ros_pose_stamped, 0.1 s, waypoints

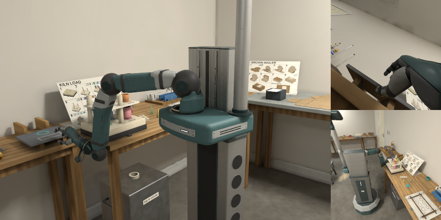R 437 -553 848, 53 -82 -20, 11 -17 98, 24, tips 15 20 125, 15 74 126, 6 43 74. Base. Camera 770 875 1326, -55 -79 -25, -82 58 -3
pose: {position: {x: 0.4368, y: -0.5529, z: 0.8485}, orientation: {x: 0.743, y: 0.220, z: 0.180, w: 0.605}}
gripper: {position: 0.0242}
thumb: {thumb_x: 0.0153, thumb_y: 0.0195, thumb_z: 0.1247}
index: {index_x: 0.0153, index_y: 0.0741, index_z: 0.1257}
middle: {middle_x: 0.0060, middle_y: 0.0434, middle_z: 0.0740}
base: {forward: 0.0000, left: 0.0000, turn_left: 0.000}

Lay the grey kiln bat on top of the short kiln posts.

pose: {position: {x: 0.4379, y: -0.5750, z: 0.8474}, orientation: {x: 0.745, y: 0.221, z: 0.178, w: 0.604}}
gripper: {position: 0.0247}
thumb: {thumb_x: 0.0152, thumb_y: 0.0198, thumb_z: 0.1246}
index: {index_x: 0.0152, index_y: 0.0743, index_z: 0.1257}
middle: {middle_x: 0.0060, middle_y: 0.0435, middle_z: 0.0741}
base: {forward: -0.0002, left: 0.0000, turn_left: 0.000}
